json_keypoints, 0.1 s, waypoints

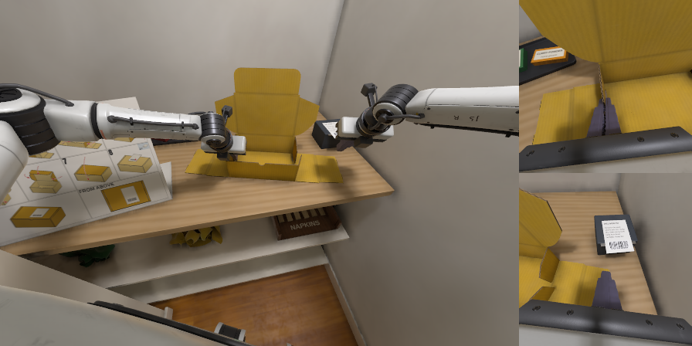R 690 -151 932, 56 9 -82, 14 -99 -2, 0. L 628 228 870, 58 8 -81, 14 -99 0, 3. Base. Head 13 45. Camera 147 18 1296, 69 16 -71, 22 -98 0
{"right": {"points": [622.5, -161.5, 1031.0, 688.3, -140.8, 932.3, 691.1, -160.6, 932.0]}, "left": {"points": [557.9, 218.4, 966.8, 629.2, 216.6, 869.6, 626.1, 238.9, 869.6]}, "base": [0.0, 0.0, 0.000], "head": [0.223, 0.788]}

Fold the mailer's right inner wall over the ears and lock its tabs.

{"right": {"points": [623.3, -194.6, 1030.5, 679.6, -176.8, 925.5, 682.3, -196.8, 925.5]}, "left": {"points": [559.1, 219.5, 958.9, 628.0, 218.5, 860.1, 625.3, 238.3, 860.1]}, "base": [0.4, 0.0, 0.000], "head": [0.217, 0.787]}
